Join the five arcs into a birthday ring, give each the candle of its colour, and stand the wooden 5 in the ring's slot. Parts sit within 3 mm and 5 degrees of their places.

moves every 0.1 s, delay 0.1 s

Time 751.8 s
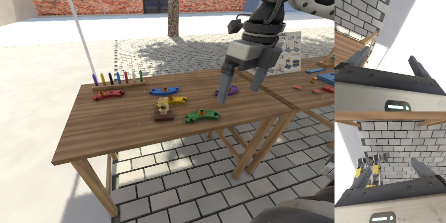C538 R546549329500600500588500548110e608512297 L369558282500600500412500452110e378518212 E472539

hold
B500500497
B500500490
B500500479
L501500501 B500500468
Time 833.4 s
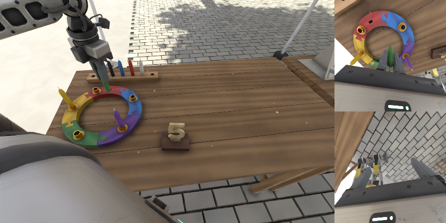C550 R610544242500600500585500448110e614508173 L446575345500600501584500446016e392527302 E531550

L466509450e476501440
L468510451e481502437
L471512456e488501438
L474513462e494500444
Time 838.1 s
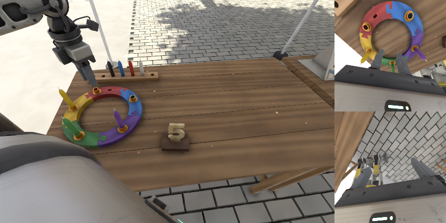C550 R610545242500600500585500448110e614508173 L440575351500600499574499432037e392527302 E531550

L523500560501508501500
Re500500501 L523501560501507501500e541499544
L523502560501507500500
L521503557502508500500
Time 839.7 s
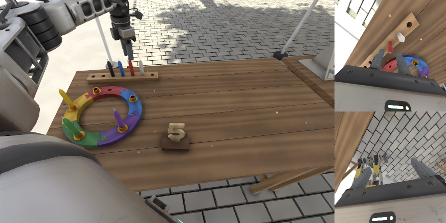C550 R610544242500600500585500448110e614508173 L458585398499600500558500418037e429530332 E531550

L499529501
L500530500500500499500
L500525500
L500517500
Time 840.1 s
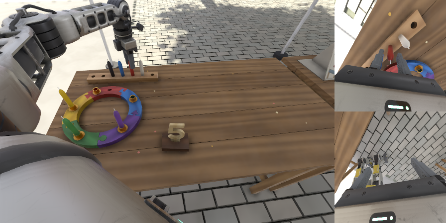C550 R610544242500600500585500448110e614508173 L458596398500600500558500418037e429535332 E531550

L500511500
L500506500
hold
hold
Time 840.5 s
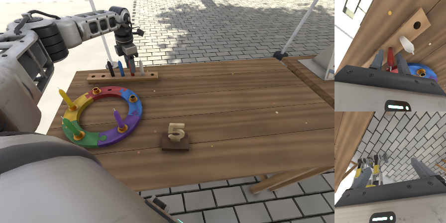C550 R610544242500600500585500448110e614508173 L458599398500600500558500418037e430536332 E531550

L500499500500500500463
hold
hold
hold
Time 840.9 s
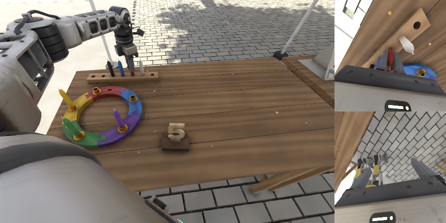C550 R610544242500600500585500448110e614508173 L458599398500600500558500418015e430536332 E531550

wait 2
L500494500
L500487500
L500479500
L500471500
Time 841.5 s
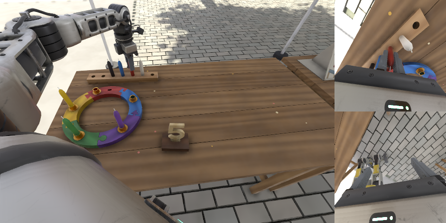C550 R610544242500600500585500448110e614508173 L458597398500600500558500418015e429535332 E531550

L499460499
L497452498
L493449495
L490453491
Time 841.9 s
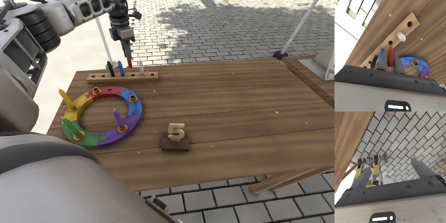C550 R610544242500600500585500448110e614508173 L457581398500600500558500418015e428529332 E531550

L483468486
L477486481
L469504475
L463515469
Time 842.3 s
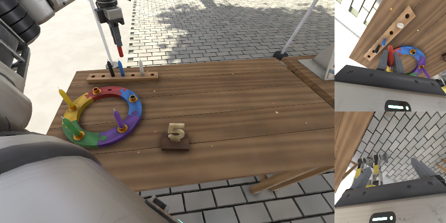C550 R610544242500600500585500448110e614508173 L449567391500600500558500418015e415525325 E531550

L458521466500500500500
L457522465
L460523467
L466524471
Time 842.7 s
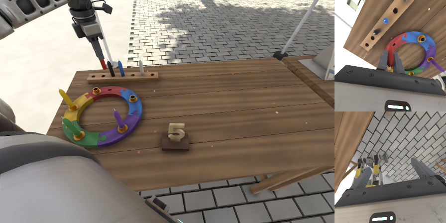C550 R610544242500600500585500448110e614508173 L431575376500600501558501418015e397528310 E531550

L477524481
L488522490
L495518496
L498512499
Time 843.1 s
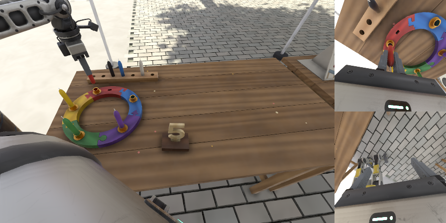C550 R610544242500600500585500448110e614508173 L422585369500600500558500418015e392528303 E531550

L500506500
hold
hold
hold
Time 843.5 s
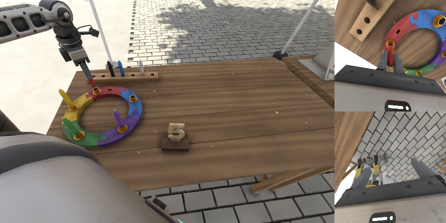C550 R610544242500600500585500448110e614508173 L422588369500600500558500418015e392528303 E531550

hold
L500504500
L500508500
L500510501
L500508501
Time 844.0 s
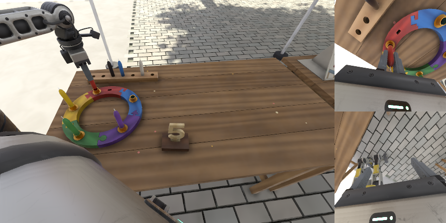C550 R610544242500600500585500448110e614508173 L422590369500600500558500418015e392528303 E531550

L500508500
L500509500
L500509500
L500510500
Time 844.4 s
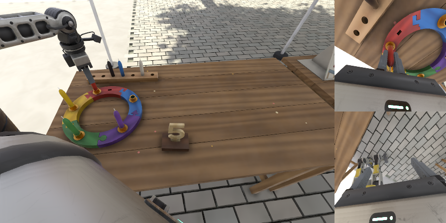C550 R610544243500600500585500448110e614508173 L422593369500600500558500418015e393528304 E531550

L500511500
L500510500
L500507500
hold
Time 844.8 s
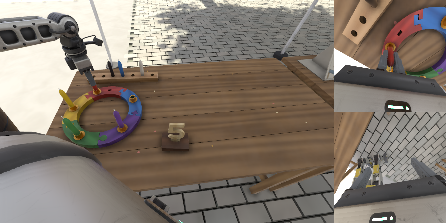C550 R610544243500600500585500448110e614508173 L422596369500600500558500418015e393528304 E531550

hold
L500505500500500500516
hold
hold
hold
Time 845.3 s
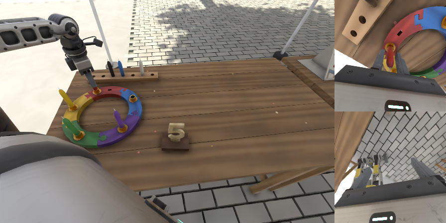C550 R610544242500600500585500448110e614508173 L422597369500600500558500418031e393528304 E531550

hold
hold
hold
L500493500
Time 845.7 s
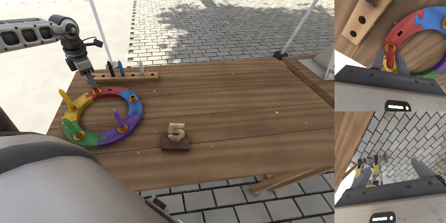C550 R610544242500600500585500448110e614508173 L422597369500600500558500418031e393528304 E531550

L500485500
L500476500
L500470500
L500467500
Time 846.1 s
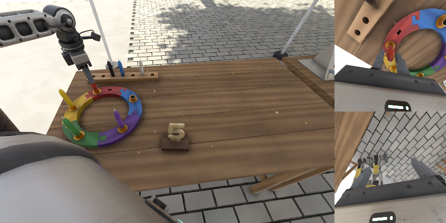C550 R610544242500600500585500448110e614508173 L422588369500600501558501418031e392528303 E531550

L502468502499500500505
L509474510
L518481521
Re500500500 L528488534e528499534
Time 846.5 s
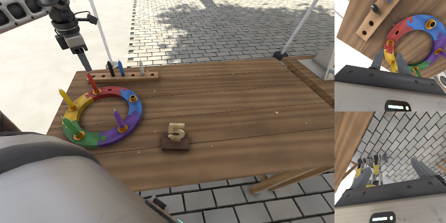C550 R610544242500600500585500448110e614508173 L426576373500600500558500418036e396528308 E531550

L535494543e539497541
L537498545e545498540
L535505542e548500535
L527512533e539502525
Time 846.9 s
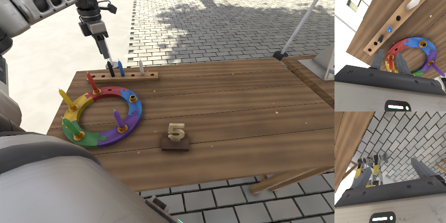C550 R610544242500600500585500448110e614508173 L441575391500600499558499418036e414527325 E531550

L519517522
L508518511
L502514504501500500500
L500508500
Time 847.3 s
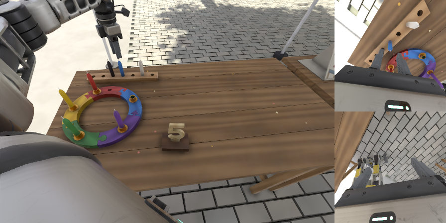C550 R610544242500600500585500448110e614508173 L446582397500600500558500418036e422529329 E531550

hold
L500500500
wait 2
L500505500
L500511500
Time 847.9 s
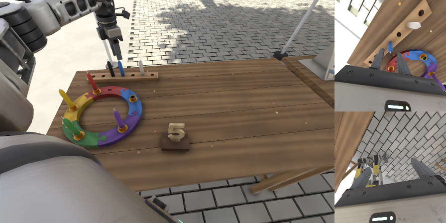C550 R610544242500600500585500448110e614508173 L446582397500600500558500418036e422529329 E531550

L500522500
L500529500
L500530500
L501525501
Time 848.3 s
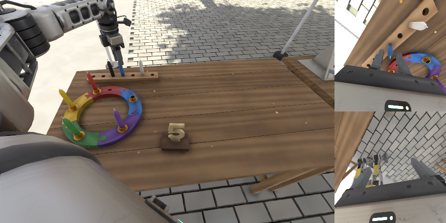C550 R610544242500600500585500448110e614508173 L446591397500600500558500418036e422532329 E531550

L501518500
L500511500
L500505500
hold
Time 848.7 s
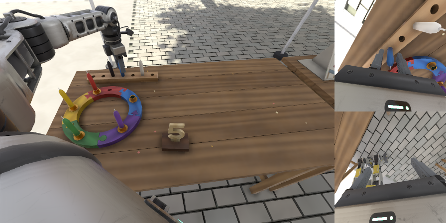C550 R610544242500600500585500448110e614508173 L446599397500600500558500418036e423535329 E531550

hold
L500500500500500500463
hold
hold
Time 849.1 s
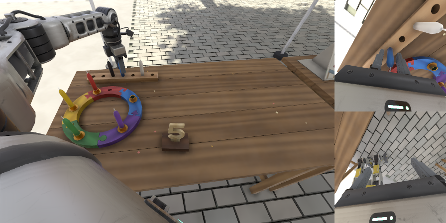C550 R610544242500600500585500448110e614508173 L446599397500600500558500418019e423535330 E531550

hold
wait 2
L500494500
L500488500
L500481499
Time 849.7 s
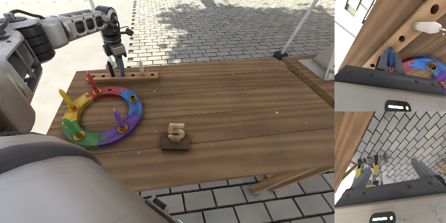C550 R610544242500600500585500448110e614508173 L446597397500600500558500418015e423534329 E531550

L501478497
L506477486
L512479474
L518482461
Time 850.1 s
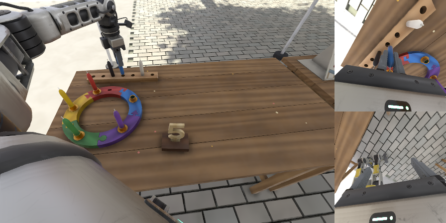C550 R610545242500600500585500448110e614508173 L448589393500600500558500418015e420532328 E531550

L521485453
L523489448
L524492448
L522497452
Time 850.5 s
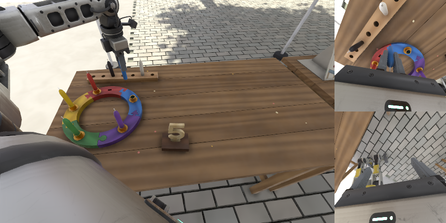C550 R610544242500600500585500448110e614508173 L458583371500600501558501418015e407530320 E531550

L519501459
L513507471
L508512482
L504514492
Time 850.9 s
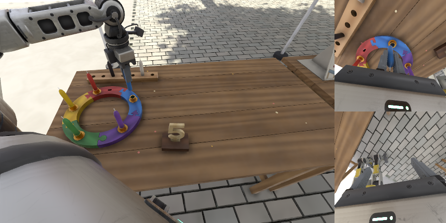C550 R610545242500600500585500448110e614508173 L464584359500600501558500418015e404530318 E531550

L501511498
L500506500
hold
L500500500
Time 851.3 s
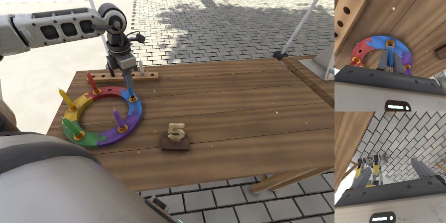C550 R610544242500600500585500448110e614508173 L464588357500600500558500418015e404531317 E531550

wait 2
L501504501
L501508501
L501509501
L500507500
L500508500
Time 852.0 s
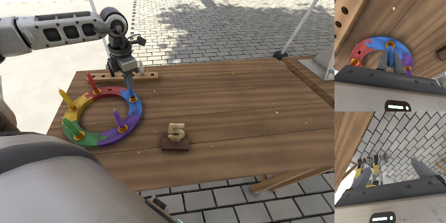C550 R610544242500600500585500448110e614508173 L465591358500600500558500418015e405531318 E531550

L500509500
L500509500
L500510500
L500511500
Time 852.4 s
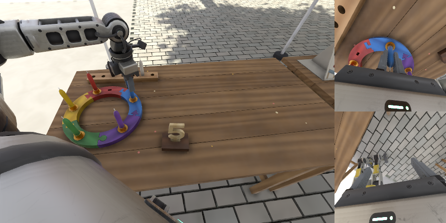C550 R610545243500600500585500448110e614508173 L465594358500600500558500418015e405532318 E531550

L500511500
hold
hold
hold
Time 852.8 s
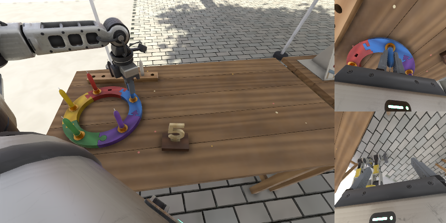C550 R610545243500600500585500448110e614508173 L465596358500600500558500418015e405532318 E531550

L500504500500500500516
hold
hold
hold
L500500500
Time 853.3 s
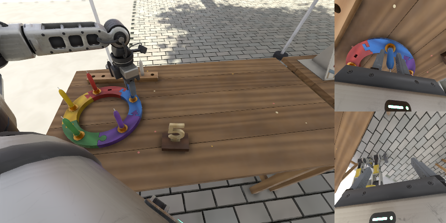C550 R610544242500600500585500448110e614508173 L465597357500600500558500418031e405533318 E531550

hold
hold
hold
L500493500e500494501
L500485500
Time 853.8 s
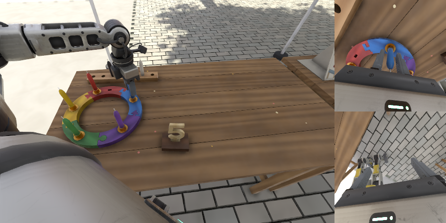C550 R610544242500600500585500448110e614508173 L465597358500600500558500418031e405533318 E531550

L500475500
L500469500
L500467500
L502470498
